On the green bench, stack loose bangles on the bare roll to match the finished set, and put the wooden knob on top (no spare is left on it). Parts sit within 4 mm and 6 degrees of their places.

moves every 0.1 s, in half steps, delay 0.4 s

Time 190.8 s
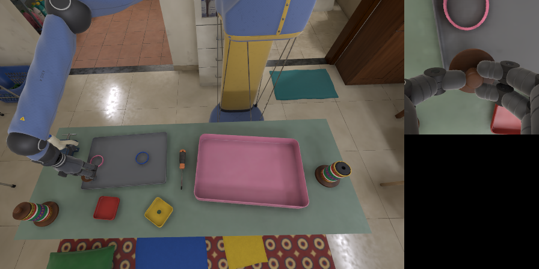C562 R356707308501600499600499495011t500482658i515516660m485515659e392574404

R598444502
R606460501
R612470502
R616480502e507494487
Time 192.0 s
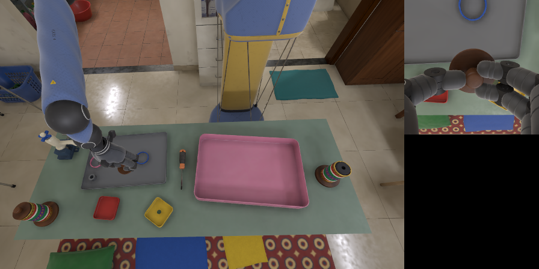C562 R417682308500600499600500495011t500482658i515516660m485515659e389561409

R614496502e528504456
R614496502e530504454
R614498504e537502449
R614496502
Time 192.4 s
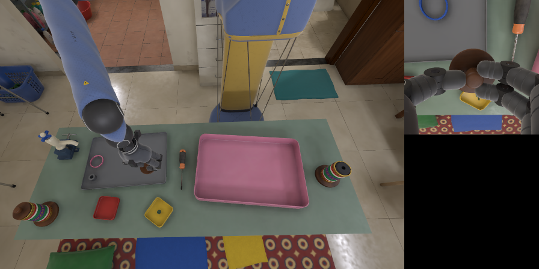C562 R441682308501600499600499495011t500482658i515516660m485515659e394561401

R614496502
R614498502
R614496504e551506444
R616496504e555504443
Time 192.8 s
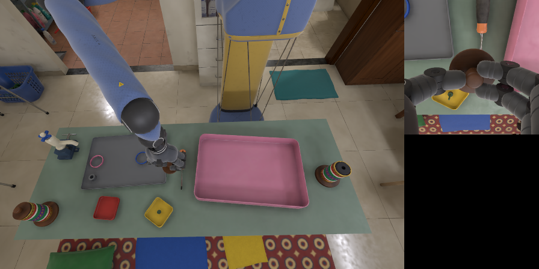C562 R464682308501600500600499495011t500482658i515516660m485515659e401560390

R614496502e557504443
R614496502e561506443
R614498502e561508445
R614498502e569504444
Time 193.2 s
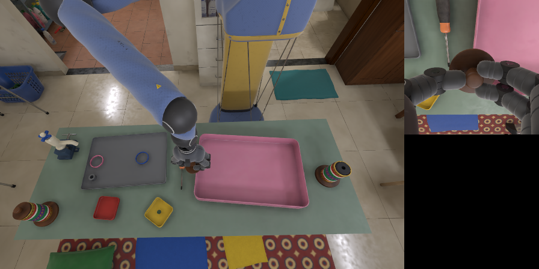C562 R485683308501600500600499495011t500482658i515516660m485515659e409561381

R614494502e581476441
R614498502e583478443
R614496502e581494449
R614498504e580506453
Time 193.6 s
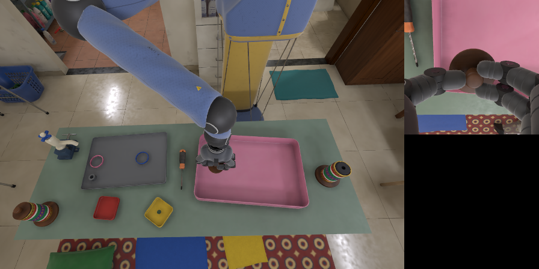C562 R512682308501600500600499495011t500482658i515516660m485515659e426561366

R612498504e584510455
R614496502e586510457
R614496502e592490460
R614498502e600476462
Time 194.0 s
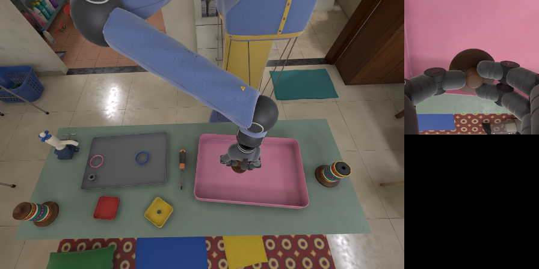C562 R536683309501600500600499495011t500482658i515516660m485515659e444558354

R614496502i500493496m500496499e599486466
R614496502e597504470
R612496502e597512474
R612498502e596514478
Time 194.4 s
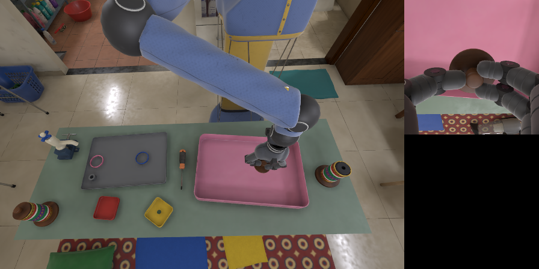C562 R560683309501600500600499495011t500482658i515516660m485515659e465556345

R614498504e598510482
R616498504
R614496502
R614498502
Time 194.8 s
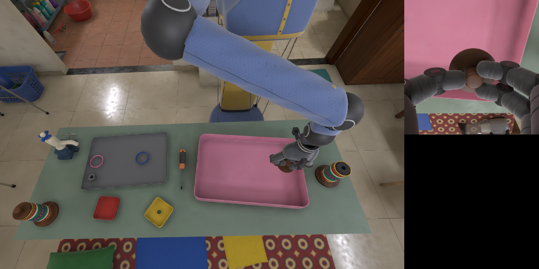C562 R584683308501600500600499495011t500482658i515515660m485515660e486557339

R614498504e607512497
R614496504e610508504
R614496502e612504508
R610502504e617490514
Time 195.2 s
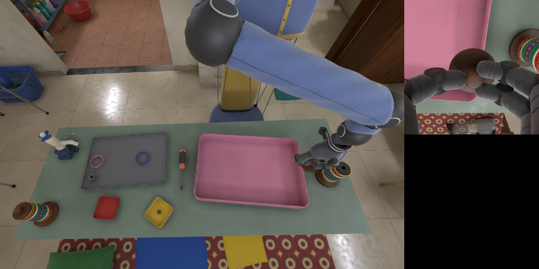C562 R608683309501600501600499495011t500482658i515515660m485515660e508559337

R604498499e611486518
R578514503e583510515
R548518502
R520512500
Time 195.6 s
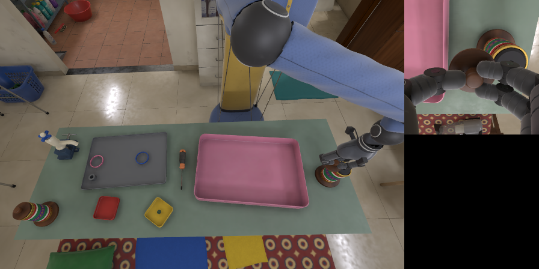C562 R631683309501600501600499495011t500482658i515515660m485515660e533558338

hold
R498498502498500498500
hold
hold
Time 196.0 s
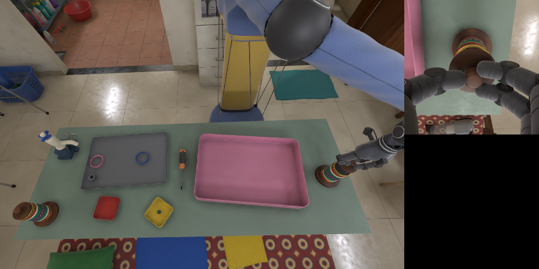C562 R643686309501600501600499495011t500482658i515515660m485515660e545560341

R498502502
R496510502
R496514502
R498516502
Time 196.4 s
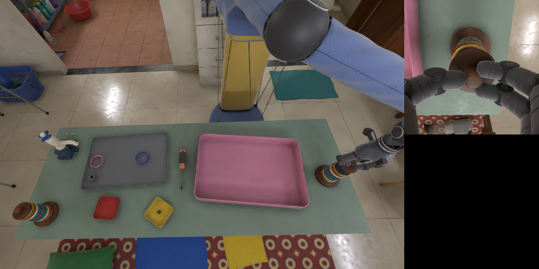C562 R643686309502600500600498495011t500482658i515515660m485515660e545560340

R500516502
R500516502
R500514502
R500512502
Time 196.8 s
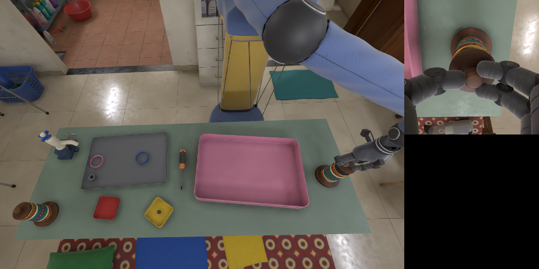C562 R642689308502600500600498495011t500482658i515515660m485515660e544562340

R500506502
hold
hold
hold
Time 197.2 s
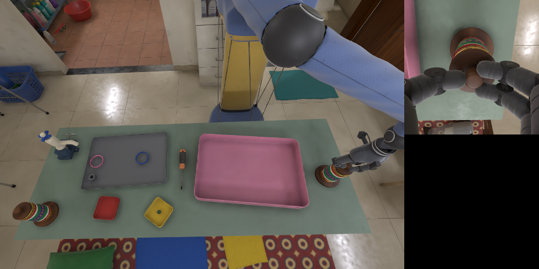C562 R642692308502600500600498495011t500482658i515515660m485515660e544564340

hold
R500500502
R498500502
hold
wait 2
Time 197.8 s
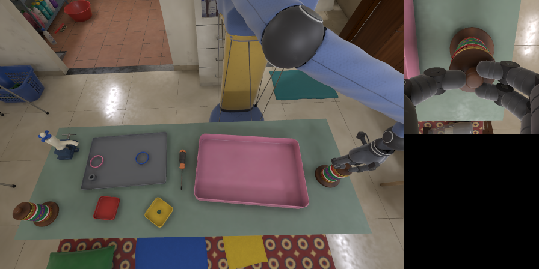C562 R642693308502600500600498495011t500482658i515515659m485515660e544565340

Rt500503499i500497499m500498499
Rt500501500i500499500m500499500
Rt500498500i500501500m500501500
Rt500497500i500503500m500503500
Rt500497500i500503500m500503500
hold
Rm500502500
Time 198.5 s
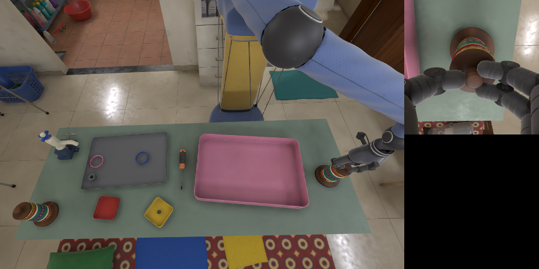C562 R642693308502600500600498495012t500481658i515516660m485516660e544565340

hold
R502490502t500493500i500508499m500508500
R502476502t500489501i500512500m500511500
R502458502t500491501i500510500
R500440502e502462502
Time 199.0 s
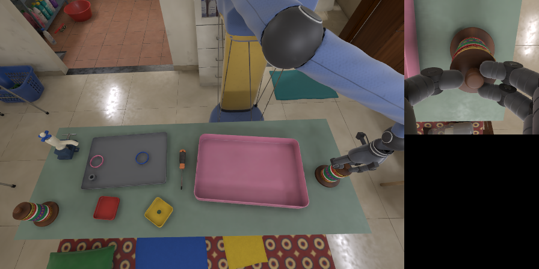C562 R642693308502600500600498495019t500478658i515519660m485519660e544565340

R500428502t500499500
R500424502
R502434504
R502448502
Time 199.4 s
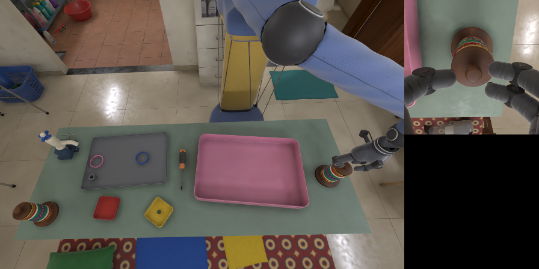C562 R642687308502600500600498495038t500469659i515530660m485529660e543562340

R500470502
R500486502
hold
hold
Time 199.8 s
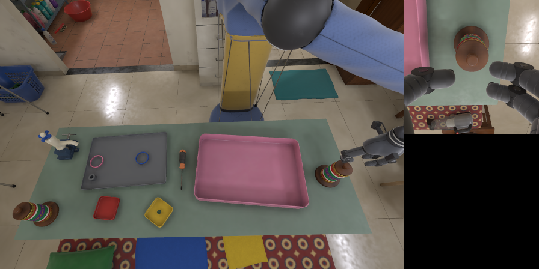C562 R642672308502600499600498495040t500468659i515531660m485530660e541551340

R502498502
hold
hold
hold
hold
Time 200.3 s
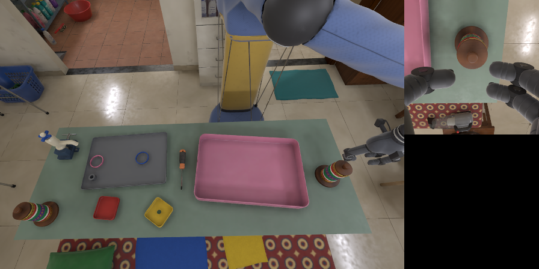C562 R642671308502600500600498495040t500468659i515531660m485530660e541550341

hold
hold
hold
hold
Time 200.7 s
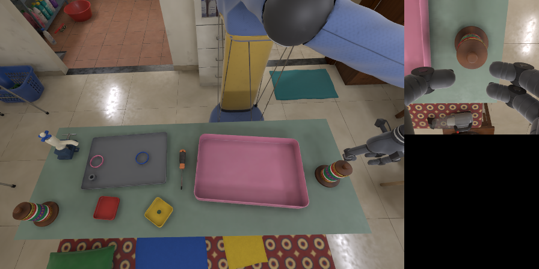C562 R642671308502600500600498495040t500468659i515531660m485530660e541550341

hold
hold
hold
hold
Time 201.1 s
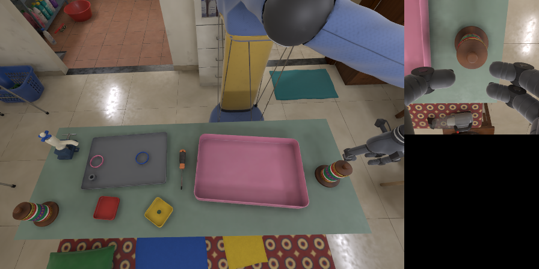C562 R642671308502600500600498495040t500468659i515531660m485530660e541550341

done
